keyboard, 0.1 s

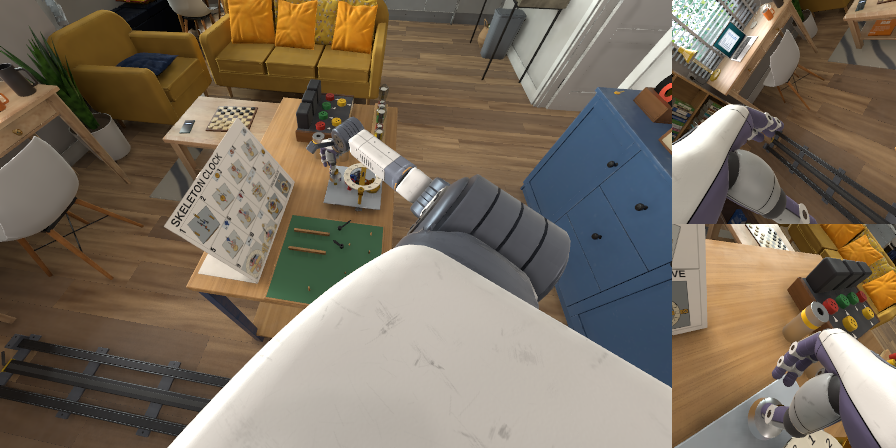R -22 634 696, 0 100 0, -40 0 92, 28, tips 18 22 125, 24 65 125, 6 65 125, -10 40 66, -21 39 60. L -477 245 114, 0 100 0, 78 0 -62, 96, tips 15 12 123, 21 -106 124, 4 -106 125, -13 -107 122, -28 -104 102. Base. Head -52 55. Camera 738, 0 82 58, 100 0 0

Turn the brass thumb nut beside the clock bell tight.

R> d3 w4 x11 thumb 0 1 -1
